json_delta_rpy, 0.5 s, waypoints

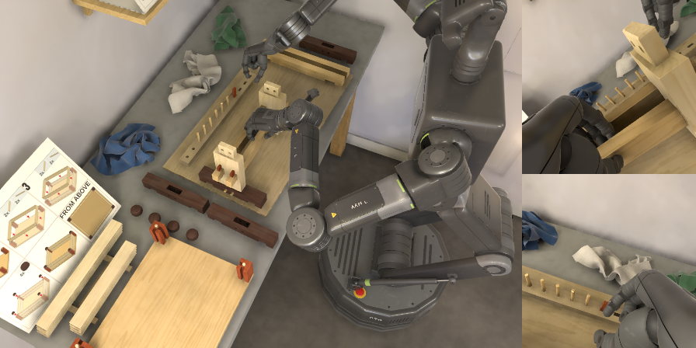R 571 -164 163, 11 33 -94, 94 -34 -1, 9, tips 15 30 125, 16 64 125, 6 43 74, -10 40 66, -21 40 59. L 492 29 134, 20 -3 -98, -94 26 -20, 15, tips 15 -32 124, 21 -61 125, 4 -62 125, -12 -62 121, -27 -57 108. Base. Camera 245 868 1223, 16 -53 -83, -97 -25 -3

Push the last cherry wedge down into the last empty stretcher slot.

{"right": {"position": {"x": 75.3, "y": -31.8, "z": -67.9}, "rotation": {"roll": -0.3, "pitch": 0.3, "yaw": -0.6}, "thumb": {"thumb_x": 0.1, "thumb_y": -0.7, "thumb_z": -0.8}, "index": {"index_x": -1.0, "index_y": 0.6, "index_z": -0.1}, "middle": {"middle_x": -0.1, "middle_y": -0.1, "middle_z": 0.0}, "ring": {"ring_x": -0.1, "ring_y": -0.1, "ring_z": -0.6}, "little": {"little_x": -0.6, "little_y": 0.0, "little_z": -0.5}}, "left": {"position": {"x": 0.5, "y": -0.3, "z": -0.5}, "rotation": {"roll": 0.0, "pitch": -0.1, "yaw": 0.1}, "grip": 0.00, "thumb": {"thumb_x": 2.1, "thumb_y": -23.3, "thumb_z": -8.3}, "index": {"index_x": -0.8, "index_y": 13.1, "index_z": -4.9}, "middle": {"middle_x": 0.4, "middle_y": 5.6, "middle_z": -2.4}, "ring": {"ring_x": 0.4, "ring_y": 3.7, "ring_z": -1.3}, "little": {"little_x": -0.1, "little_y": 0.0, "little_z": 0.0}}, "base": {"forward": 0.0, "left": 0.1, "turn_left": 0.0}}
